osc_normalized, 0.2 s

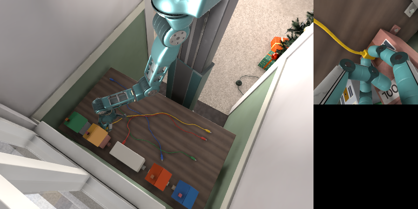R 450 -132 45, 45 11 -89, 86 20 46, 21, tips 0 29 106, 12 7 154, -11 7 153. Base. Camera 463 308 1083, -29 -29 -91, -70 72 -1

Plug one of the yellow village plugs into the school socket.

[0.031, 0.005, -0.001, 0.000, 0.000, 0.000, 0.92, 0.000, 0.000, 0.000, 0.000, 0.000, 0.000, 0.000, 0.000, 0.000, 0.000, 0.000, 0.000]
